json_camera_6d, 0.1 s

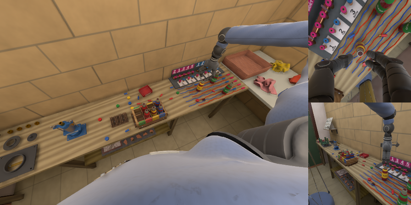R 463 -235 994, 1 54 84, 83 46 -30, 35, tips 0 -29 176, 15 28 178, -15 28 178. Base. Head -15 57. Camera 1726, -1 -54 -84
{"arm": {"position": [0.463, -0.235, 0.994], "rotation": [0.552, -0.704, 0.448, 0.834, 0.462, -0.302], "gripper": 0.035, "thumb": [0.000, -0.029, 0.176], "index": [0.015, 0.028, 0.178], "middle": [-0.015, 0.028, 0.178]}, "base": [0.000, 0.000, 0.000], "head": [-0.260, 0.994]}

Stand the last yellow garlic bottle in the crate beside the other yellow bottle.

{"arm": {"position": [0.463, -0.232, 0.998], "rotation": [0.552, -0.704, 0.447, 0.834, 0.462, -0.302], "gripper": 0.035, "thumb": [0.000, -0.029, 0.176], "index": [0.015, 0.028, 0.178], "middle": [-0.015, 0.028, 0.178]}, "base": [0.000, 0.000, 0.000], "head": [-0.259, 0.994]}
